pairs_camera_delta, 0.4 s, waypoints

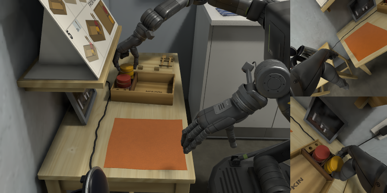R -80 -127 1231, -2 85 52, -99 5 -12, 51, tips 15 13 124, 24 79 126, 6 78 125, -10 43 56, -22 42 51. L 161 117 720, 0 85 53, 100 2 -3, 96, tips 15 12 123, 21 -106 124, 4 -106 125, -13 -107 122, -28 -104 102. Base. Camera 641, 0 -85 -53

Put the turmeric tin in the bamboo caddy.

R: position x=+0 y=+15 z=+10 rotation rx=+0.0 ry=-0.1 rz=+0.1 grip=-15 thumb thumb_x=+0 thumb_y=+15 thumb_z=-2 index index_x=-1 index_y=-9 index_z=-1 middle middle_x=+0 middle_y=-7 middle_z=-1 ring ring_x=+0 ring_y=+0 ring_z=+0 little little_x=+1 little_y=-1 little_z=+1 | L: position x=+0 y=+0 z=+0 rotation rx=-0.1 ry=+0.0 rz=+0.0
